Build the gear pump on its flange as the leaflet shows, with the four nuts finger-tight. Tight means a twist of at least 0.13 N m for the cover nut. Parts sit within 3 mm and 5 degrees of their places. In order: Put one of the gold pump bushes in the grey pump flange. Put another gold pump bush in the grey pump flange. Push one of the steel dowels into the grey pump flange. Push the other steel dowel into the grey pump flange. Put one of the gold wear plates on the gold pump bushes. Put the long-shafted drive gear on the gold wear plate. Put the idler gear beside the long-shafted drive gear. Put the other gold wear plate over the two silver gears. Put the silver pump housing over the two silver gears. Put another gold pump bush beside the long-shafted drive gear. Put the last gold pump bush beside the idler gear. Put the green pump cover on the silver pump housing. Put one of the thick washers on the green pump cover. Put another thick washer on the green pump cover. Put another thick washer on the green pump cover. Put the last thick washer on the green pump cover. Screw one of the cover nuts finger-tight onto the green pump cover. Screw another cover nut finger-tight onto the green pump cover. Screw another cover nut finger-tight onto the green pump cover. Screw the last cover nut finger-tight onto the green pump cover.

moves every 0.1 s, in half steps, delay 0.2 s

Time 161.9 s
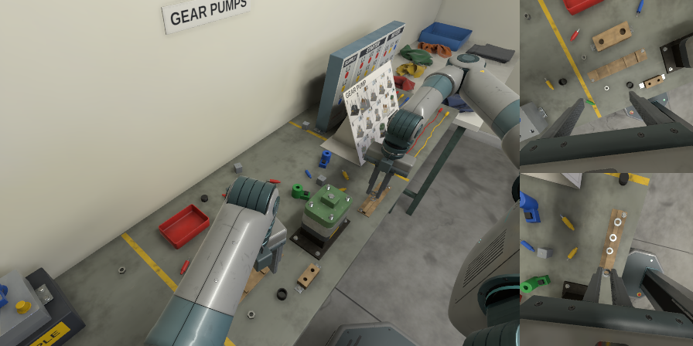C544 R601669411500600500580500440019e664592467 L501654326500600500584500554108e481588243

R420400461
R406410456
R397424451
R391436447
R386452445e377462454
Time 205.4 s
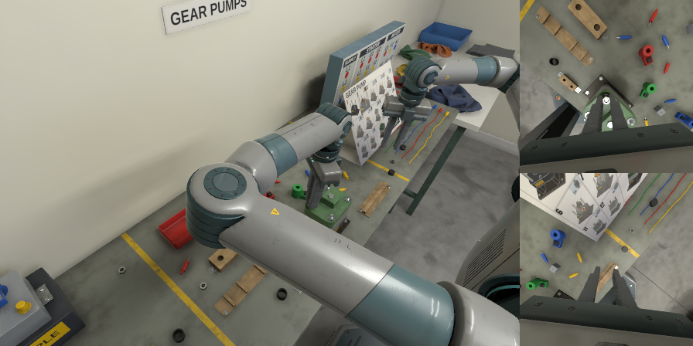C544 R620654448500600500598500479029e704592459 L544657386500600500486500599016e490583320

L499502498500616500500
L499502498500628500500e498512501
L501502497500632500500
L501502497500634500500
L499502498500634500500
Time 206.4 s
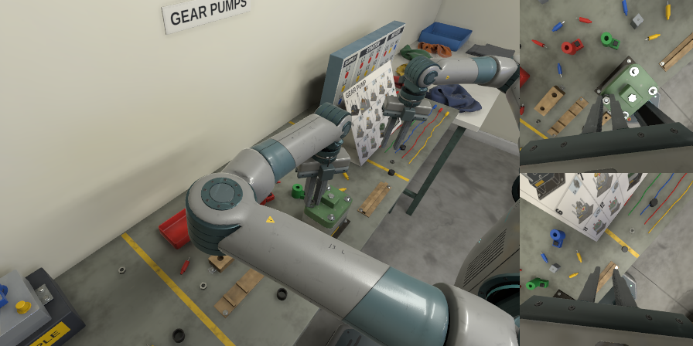C544 R620654447500600500598500479029e704592459 L544657386500600500599500489016e490589321

L498502496501636502500
L498502496500636500500
L498502496500636500500e502508504
L499502498500634500500
L499502498502634499500
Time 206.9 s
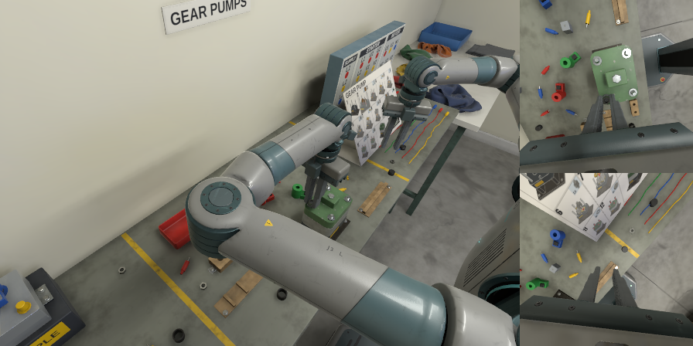C544 R620654448500600500598500479029e704592459 L544657386500600500553500415016e490591321

L499502498502634499500
L499502498502636499500
L499502498503636501500e501508502
L499502498503636501500
L499502498502634499500
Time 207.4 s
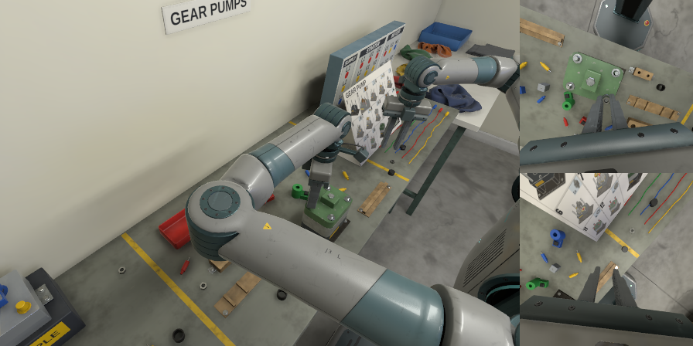C544 R620654448500600500598500479029e704592459 L544657386500600500448500415016e490593321

L499502498500634500500
L499502498500634500500
L499502498502636499500
L499502498502636499500e500508500
L499502498502628499500
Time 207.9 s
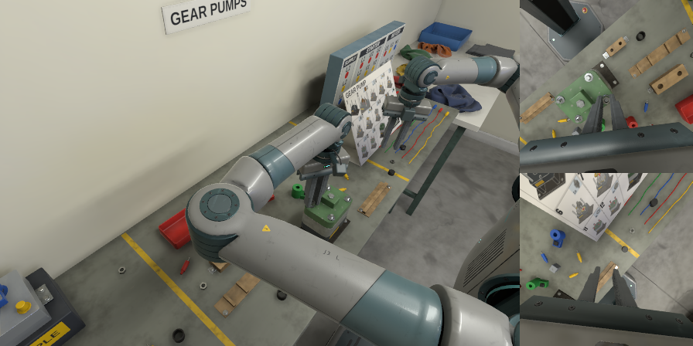C544 R620654448500600500598500479029e704592459 L544657386500600500401500487016e489595321

L499500498500590500500
L499500498500548500500
hold
hold
hold
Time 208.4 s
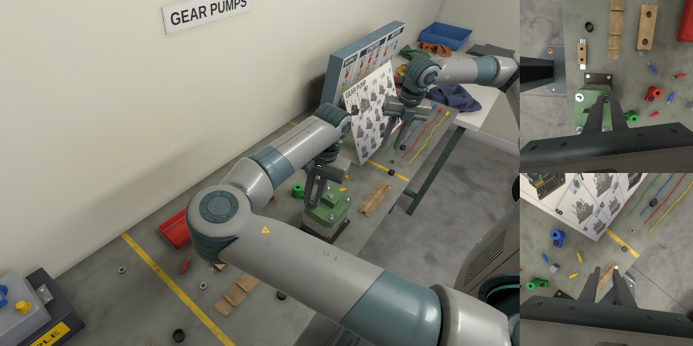C544 R620654448500600500598500479029e704592459 L544657386500600500416500554016e489596321

hold
L499500498502498499511
L499500498502492499500
L499500498500468500500
L499500498500438500500
L499500498500404500500
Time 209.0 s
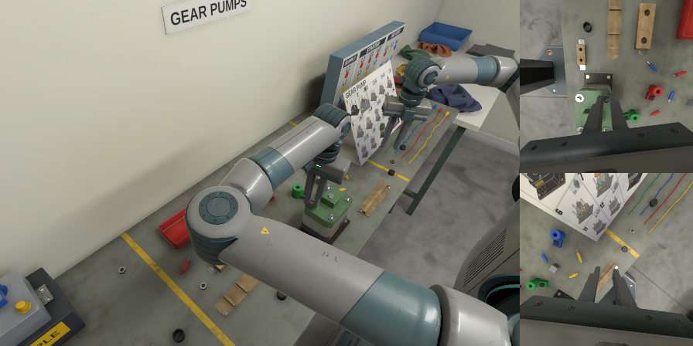C544 R620654448500600500598500479029e704592459 L544657386500600500411500546016e489596321

L499500498500382500500e500494500
L501498497500368500500
L501498497501364502500
L503498496501362502500
L501498497500362500500e500492500
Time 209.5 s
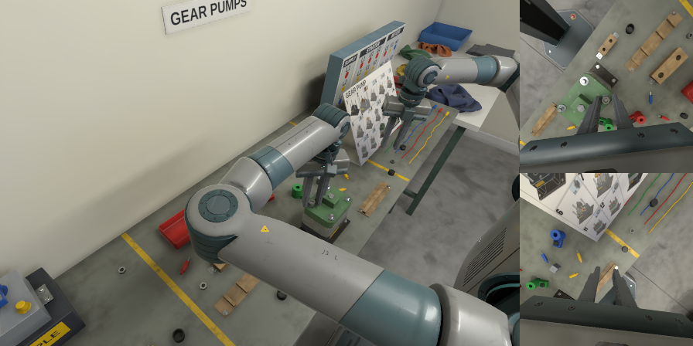C544 R620654448500600500598500479029e704592459 L544657386500600500409500458027e489595321

L501498497500362500500
L499500498500362500500
L501500497500362500500e500494500
L501498497500362500500
L501498497500362500500
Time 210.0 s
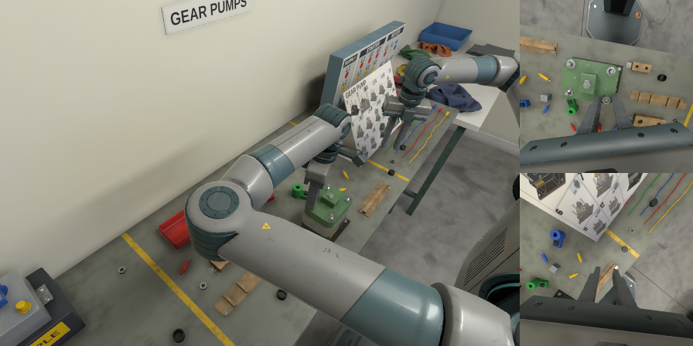C544 R620654448500600500598500479029e704591459 L544658386500600500479500402027e489593321

L500498496500364500500e503486501
L500498496500364500500
L500498496500362500500
L499498498500362500500
L499498498500362500500
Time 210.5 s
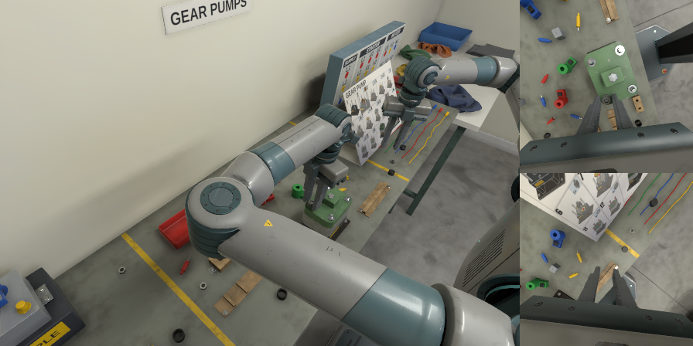C544 R620654448500600500598500479029e704592459 L544658386500600500573500432027e490590321

L501498497500362500500
L501498497500362500500e499488498
L501498497500362500500
L501498497500362500500
L501498497502362499500
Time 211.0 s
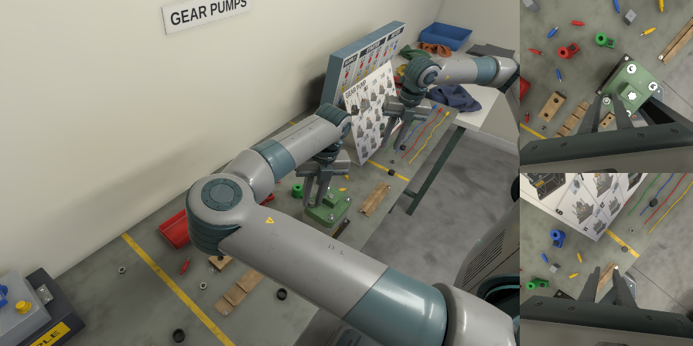C544 R620654448500600500598500479029e704592459 L544657386500600500593500538027e490588321

L501498497502362499500
L500498496500362500500e503484501
L500498496500370500500
L501498497500408500500
L501500497
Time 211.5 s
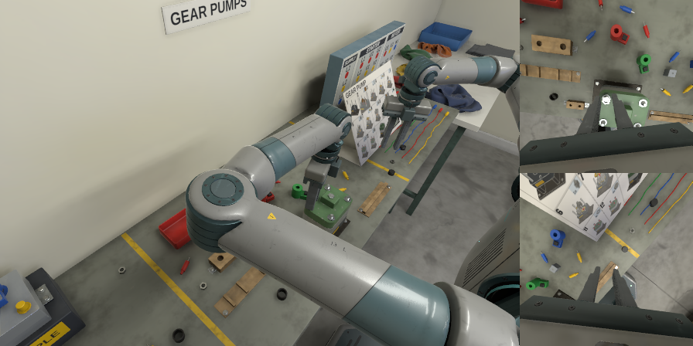C544 R620654448500600500598500479029e704592459 L544657386500600500526500597027e490585321

hold
hold
hold
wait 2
L501498497500502500473
L501498497500508500500
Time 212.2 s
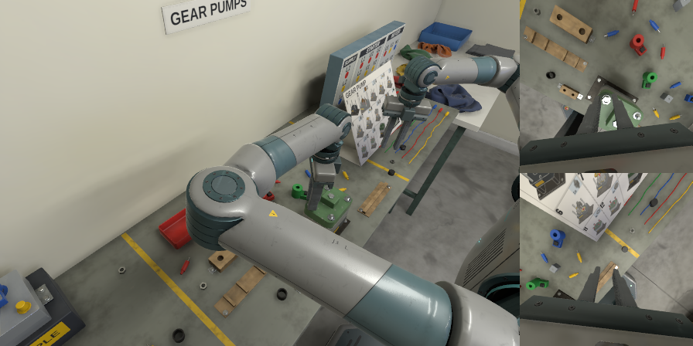C544 R620654448500600500598500479029e704592459 L544658386500600500506500600027e490585320

L499498498500532500500
L499498498502562499500
L499498498502594499500
L499498498500618500500
L499498498500630500500e498510501
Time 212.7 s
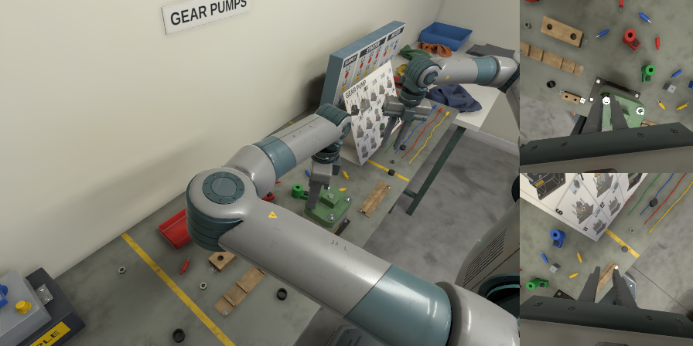C544 R620654448500600500598500479029e704592459 L544658386500600500536500593016e490586320

L499498498500636500500
L499498498500638500500
L499498498503638501500
L499498498503638501500
L499498498502638499500e501510502
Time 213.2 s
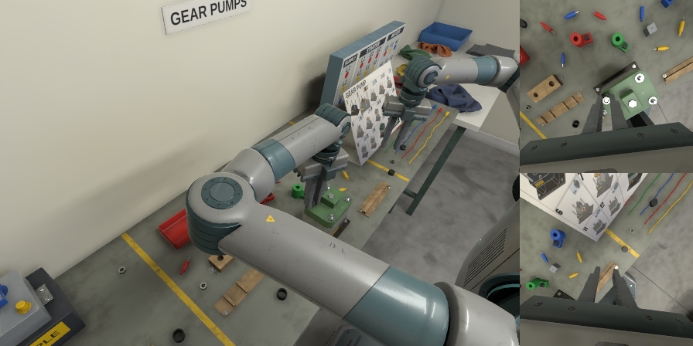C544 R620654448500600500598500479029e704592459 L544658386500600500600500509016e490589321

L499498498500638500500
L499498498500638500500
L499498498503638501500
L499498498503638501500
L499498498502636499500e501508502
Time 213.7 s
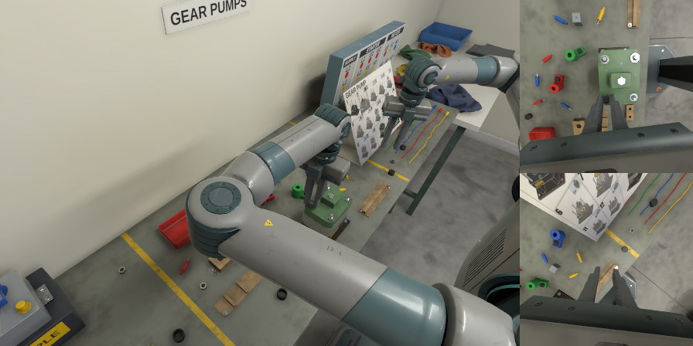C544 R620654448500600500598500479029e704592459 L544658386500600500567500426016e490591321

L499498498500636500500
L499498498500638500500
L499498498502638499500
L499498498502638499500e501510502
L499498498502638499500
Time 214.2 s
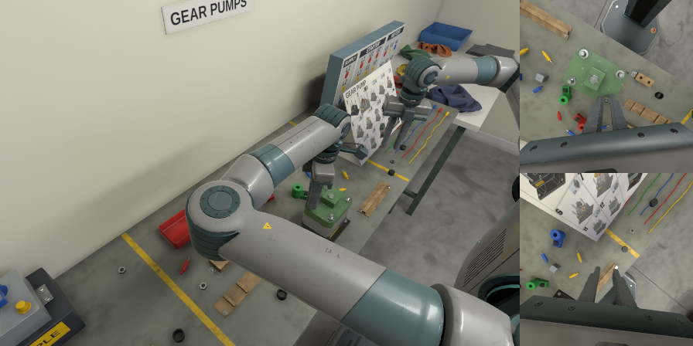C544 R620654448500600500598500479029e704592459 L544658386500600499471500404016e489593321

L499498498503638501500
L499498498503638501500
L499498498503638501500e500506500
L499498498500638500500
L499498498500638500500
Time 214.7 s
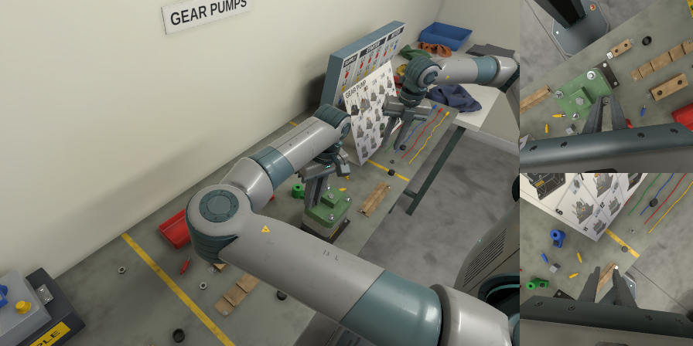C544 R620654448500600500598500479029e704592459 L544658386500600500401500486016e489595321

L499498498502630499500
L499498498502592499500
hold
hold
L499498498500504500500
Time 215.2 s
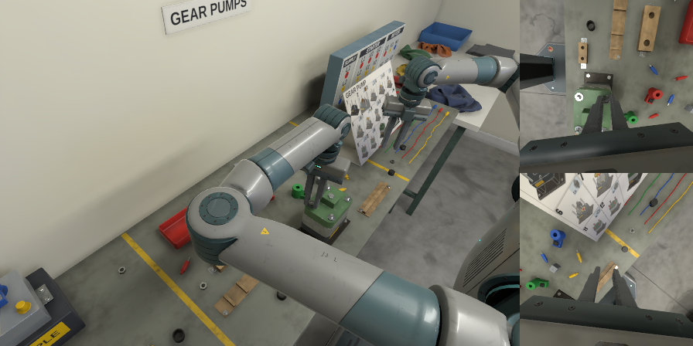C544 R620654448500600500598500479029e704592459 L544658386500600500415500553016e489597321

hold
hold
hold
L499498498501496502511
L499498498501490502500
L499498498500466500500e500494500
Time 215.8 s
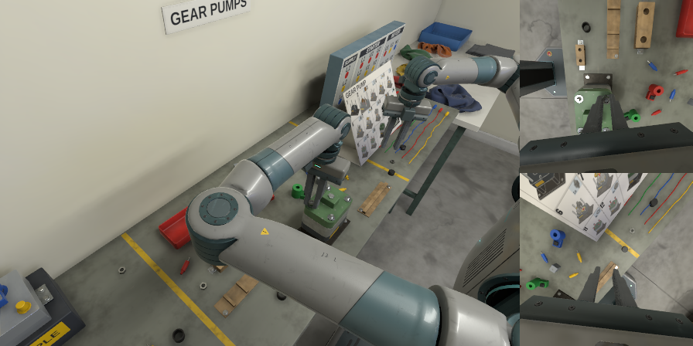C544 R620654448500600500598500479029e704592459 L544658386500600500416500555016e489597321

L501498497500438500500
L500498496500406500500
L503498496502382499500
L503498496502370499500e499494498
L501498497500364500500
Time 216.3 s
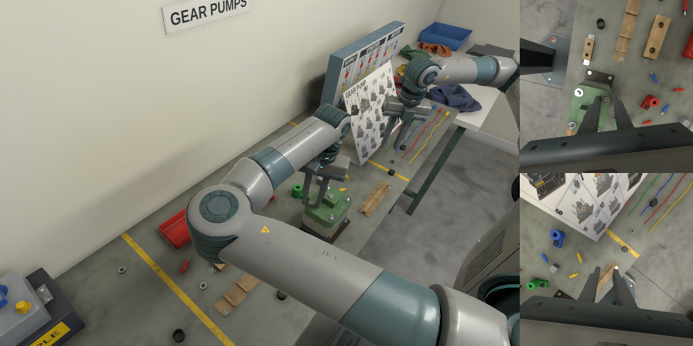C544 R620654448500600500598500479029e704592459 L544658386500600500400500508027e489596321

L499498498500362500500
L500500496500362500500
L500498496500362500500e499492498
L500498496500362500500
L501498497500362500500
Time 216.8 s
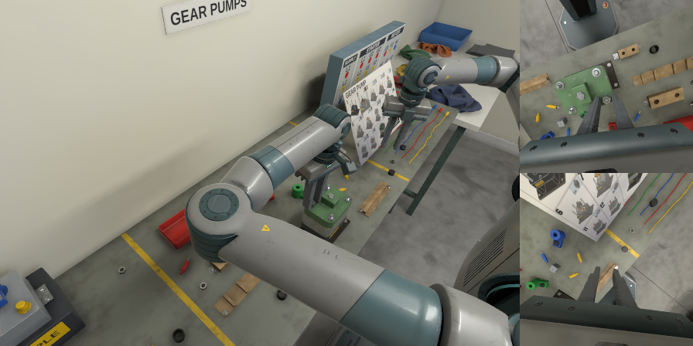C544 R620654448500600500598500479029e704592459 L544658386500600500434500425027e489594321

L501498497500362500500
L501498497500362500500e500492500
L499498498500364500500
L501498497500364500500
L501498497500362500500e499488498
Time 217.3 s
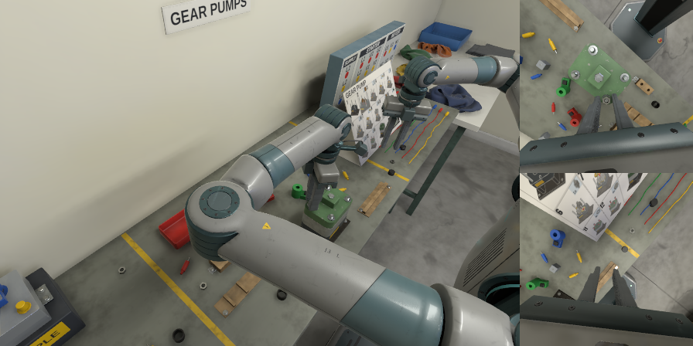C544 R620654448500600500598500479029e704592459 L544658386500600500540500408027e489592321

L501498497500362500500
L500498496500362500500
L501498497500362500500
L499498498500362500500e499490498
L499498498500362500500
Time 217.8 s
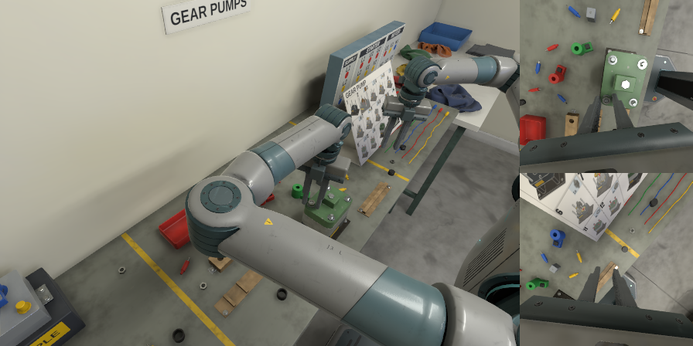C544 R620654448500600500598500479029e704592459 L544658386500600500599500487027e490590321

L500498496500362500500
L501498497502362499500
L501498497502362499500e502486499
L501498497502362499500
L500498496500370500500
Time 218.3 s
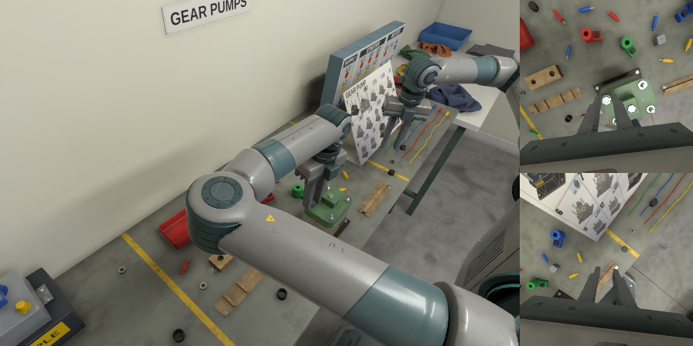C544 R620654448500600500598500479029e704592459 L544658386500600500562500579027e490587321

L500498496500408500500
hold
hold
hold
hold
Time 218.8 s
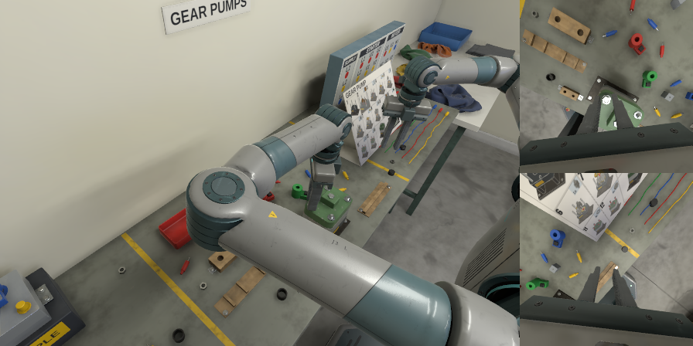C544 R620654448500600500598500479029e704592459 L544658386500600500506500600027e490585320

L501498497500502500473
L501498497500508500500
L501500497500532500500
L501500497500562500500
L501500497500594500500
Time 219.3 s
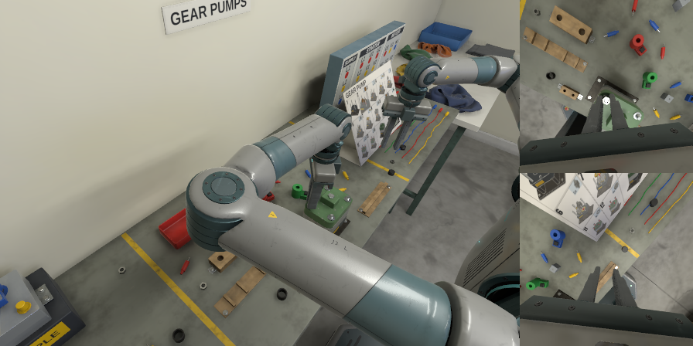C544 R620654448500600500598500479029e704592459 L544658386500600500512500599016e490586321

L501500497500618500500e497512499
L501500497500630500500
L501500497500636500500
L501500497500638500500
L501500497500638500500e497514499
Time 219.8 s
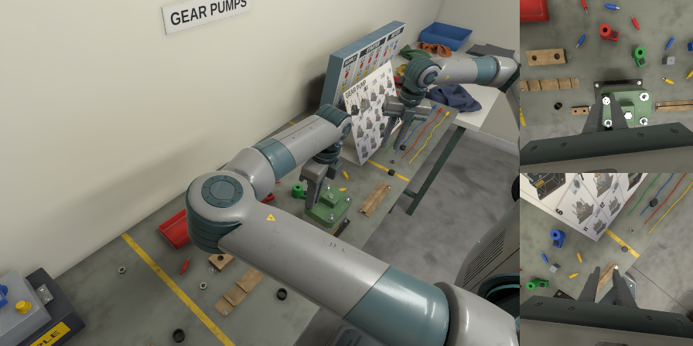C544 R620654448500600500598500479029e704592459 L544658386500600500582500558016e490588321

L501500497500638500500
L501500497500638500500
L501500497500638500500
L499500498500638500500e502508504
L499500498500638500500
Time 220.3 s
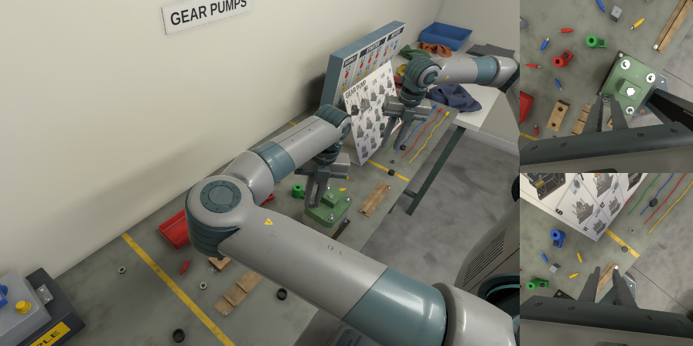C544 R620654448500600500598500479029e704592459 L544658386500600500591500459016e490591321

L499500498500638500500
L499500498500638500500
L499500498500638500500
L499500498500638500500e501506502
Re498496501 L499500498502638499500
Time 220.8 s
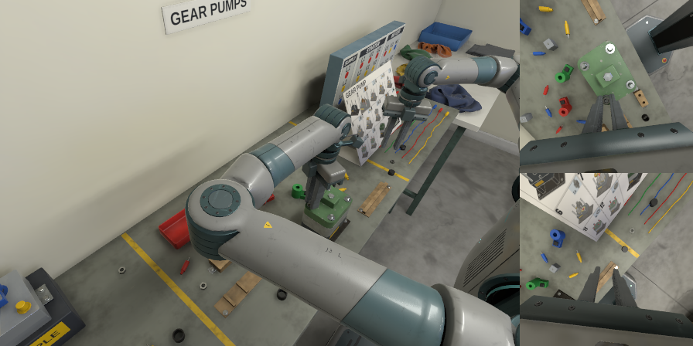C544 R620654447500600500598500479029e704592459 L544658386500600500522500402016e490593321

L499500498502638499500
L499500498503638501500
L499500498503638501500
L499500498502638499500
L499500498500636500500
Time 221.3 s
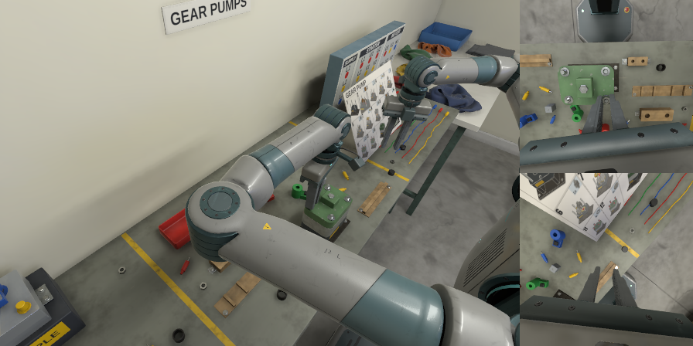C544 R620654448500600500598500479029e704592459 L544658386500600500421500439016e489594321

L499500498500636500500
L499500498502638499500e499504498
L499500498502630499500
L499500498502592499500
L499500498500548500500
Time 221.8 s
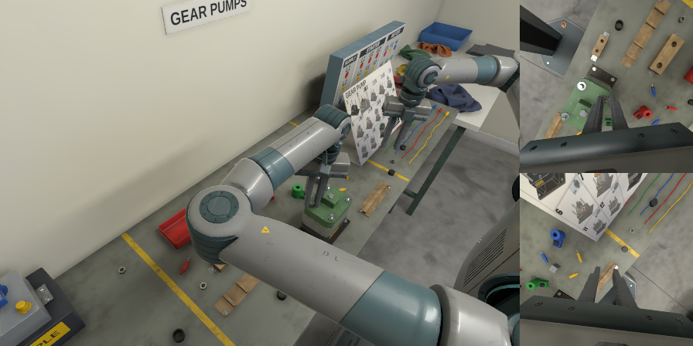C544 R620654448500600500598500479029e704592459 L544658386500600500404500527016e489595321

hold
hold
hold
hold
L499498498500498500511
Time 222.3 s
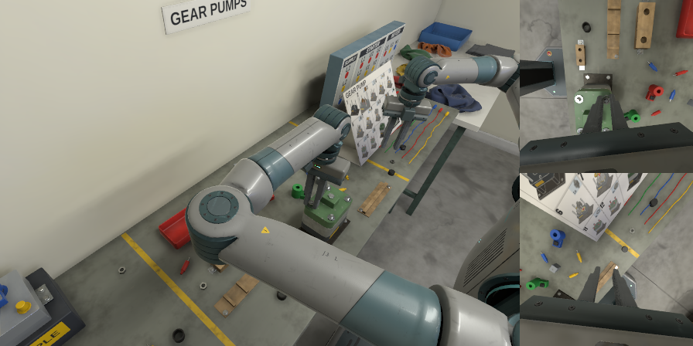C544 R620654448500600500598500479029e704592459 L544658386500600500416500555016e489596321

L499498498500492500500
L501498497500466500500
L501498497500438500500
L503498496501406502500
L501498497501382502500
L501498497500370500500
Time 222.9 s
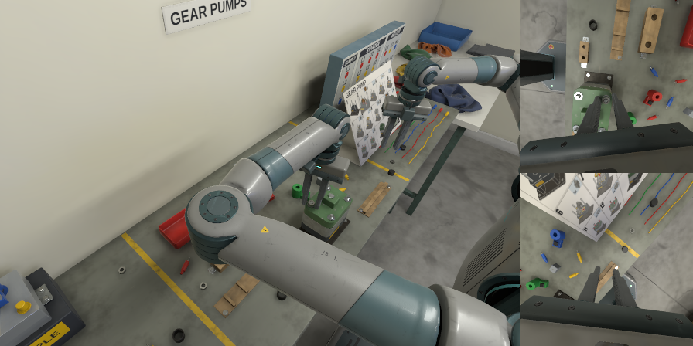C544 R620654448500600500598500479029e704592459 L544658386500600499406500534027e489596321

L499498498502364499500e498492496
L499500498502362499500
L500498496500362500500
L500500496500362500500
L501498497500362500500
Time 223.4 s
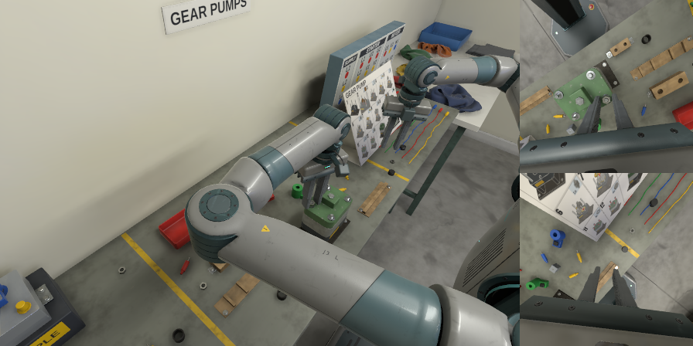C544 R620654448500600500598500479029e704592459 L544658386500600500420500440027e489594321

L501498497500362500500e500492500
L501498497500362500500
L501498497500362500500
L501498497500362500500
L500498496500364500500e500492500
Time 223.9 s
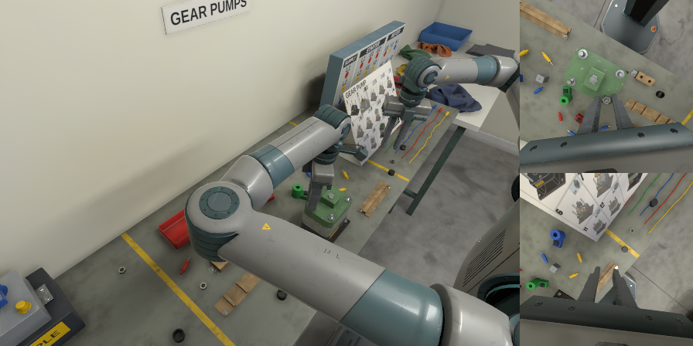C544 R620654448500600500598500479029e704592459 L544658386500600500510500401027e489593321

L500498496500364500500
L500498496500362500500
L501500497499362498500e499490498
L501498497499362498500
L499498498500362500500
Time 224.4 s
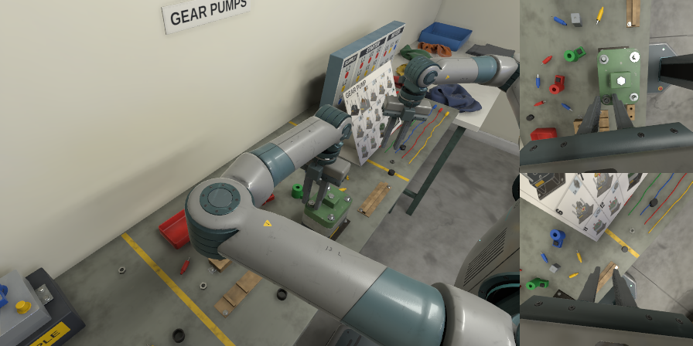C544 R620654448500600500598500479029e704591459 L544658386500600500590500457027e490591321

L499498498500362500500
L501498497500362500500e503488501
L501498497500362500500
L501498497500362500500
L501498497500362500500
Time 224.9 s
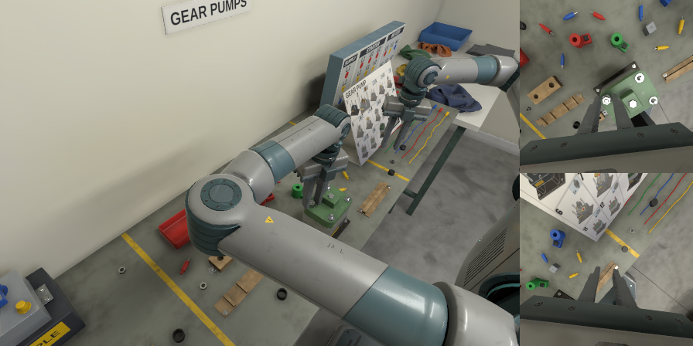C544 R620654448500600500598500479029e704592459 L544658386500600500583500556027e490588321

L500498496500370500500
L500498496500408500500
hold
hold
hold
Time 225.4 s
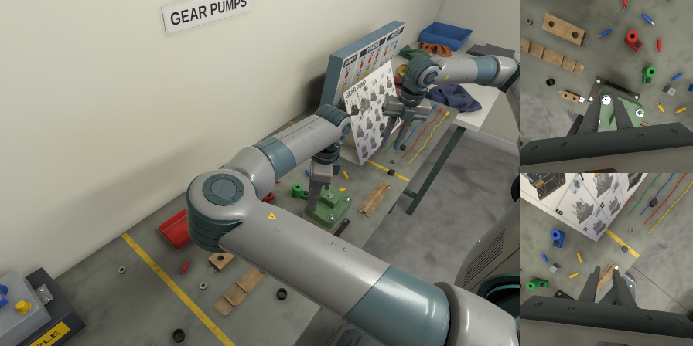C544 R620654448500600500598500479029e704592459 L544658386500600499509501600027e490586321

hold
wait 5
L500498496502502499473
L500498496502508499500
L500498496500532500500
L500500496500562500500e502502504
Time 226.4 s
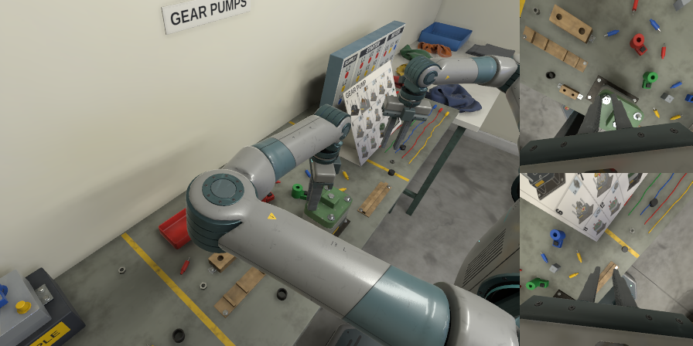C544 R620654448500600500598500479029e704592459 L544658386500600500506500600016e490587320

L500500496500594500500
L500500496500616500500
L500500496501630502500
L500500496501636502500
L500500496500638500500e502510504
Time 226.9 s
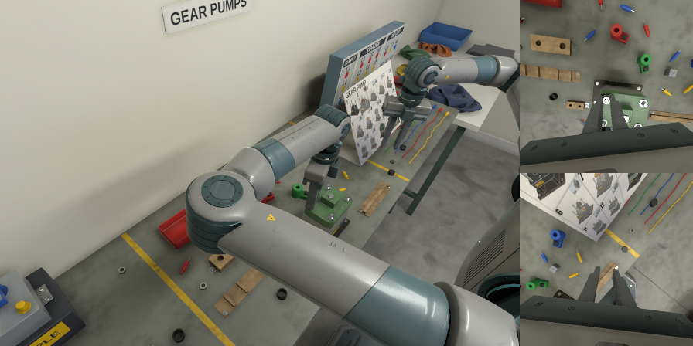C544 R620654448500600500598500479029e704592459 L544658386500600500561500580016e490588320

L500500496500638500500
L500500496500638500500
L500500496500638500500
L500500496500638500500
L500500496500638500500e502506504
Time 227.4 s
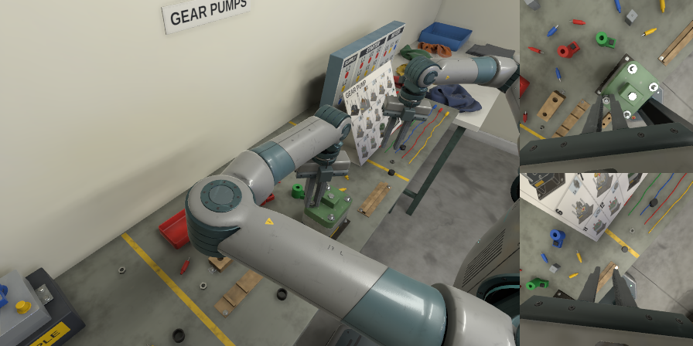C544 R620654448500600500598500479029e704592459 L544658386500600500598500479016e490590320

L500500496500638500500
L500500496500638500500
L500500496500638500500
L500500496500638500500
L500500496500638500500e502506504
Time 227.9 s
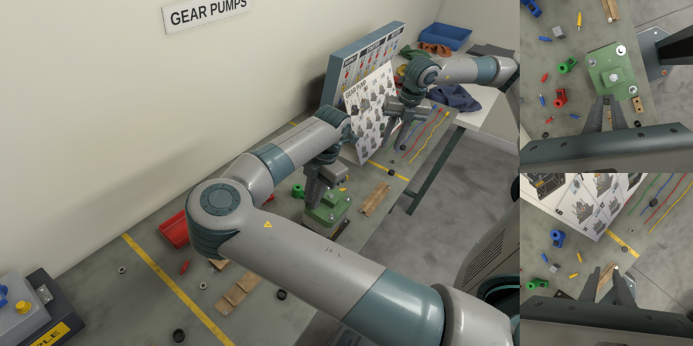C544 R620654448500600500598500479029e704592459 L544658386500600500532500405016e489592321

L500500496500638500500
L500500496500638500500
L500500496500636500500
L500500496500636500500
L500500496500638500500
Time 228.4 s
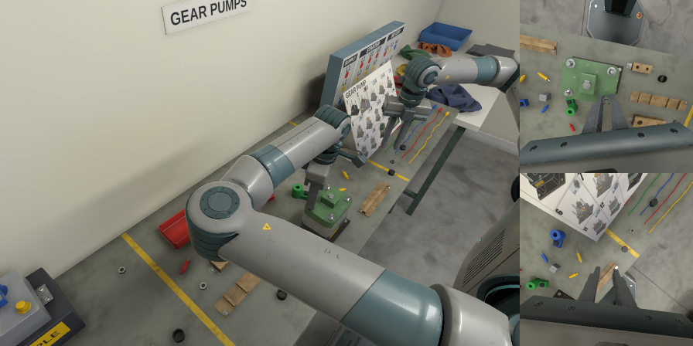C544 R620654448500600500598500479029e704592459 L544658386500600500435500424016e489594321

L500500496500638500500e501504502
L500500496500638500500
L500500496500638500500
L500500496500630500500
L500500496500592500500
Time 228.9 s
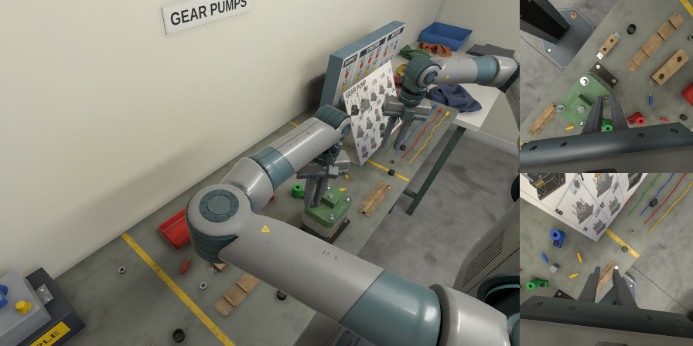C544 R620654448500600500598500479029e704592459 L544658386500600500401500517016e489595321

L500500496500548500500
hold
hold
hold
hold
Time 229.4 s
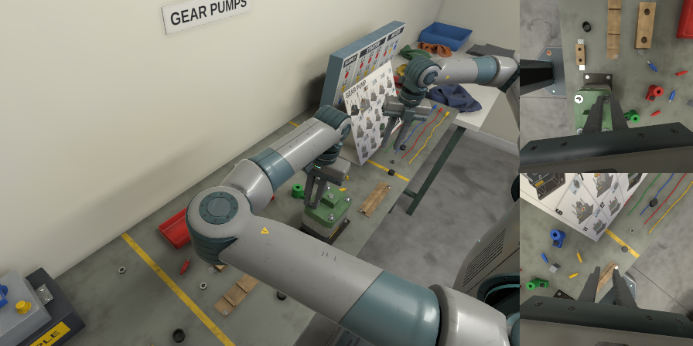C544 R620654448500600500598500479029e704592459 L544658386500600500416500555016e489596321

L500498496500498500511
L500498496500490500500
L499498498500466500500
L499498498500438500500
L499498498500406500500e500494500
L501498497502382499500
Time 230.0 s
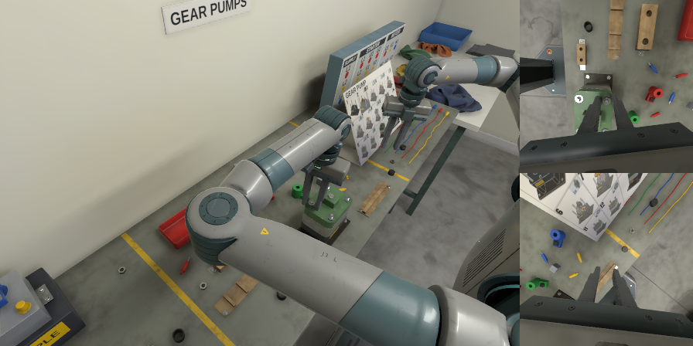C544 R620654447500600500598500479029e704592459 L544658385500600500408500540027e489596321

L501498497502370499500
L501498497500364500500
L501498497500362500500e500490500
L501498497500362500500
L501500497500362500500
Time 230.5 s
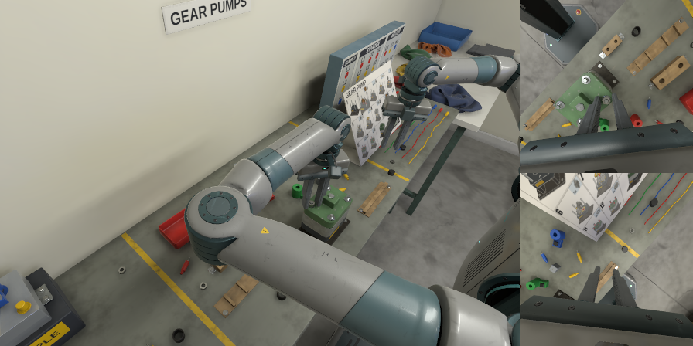C544 R620654448500600500598500479029e704592459 L544658386500600500414500449027e489595321

L500500496500362500500
L498498496500362500500
L499498498500362500500e500492500
L501498497500362500500
L501498497500362500500
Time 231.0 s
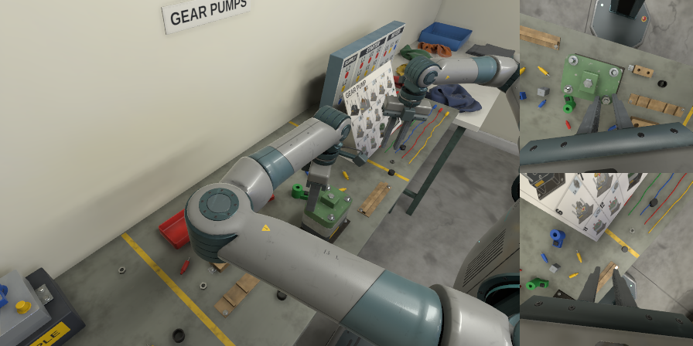C544 R620654448500600500598500479029e704592459 L544659385500600500489500401027e489593321

L501498497500364500500
L501498497500364500500e500492500
L500498496500362500500
L500498496500362500500
L501498497500362500500e499488498
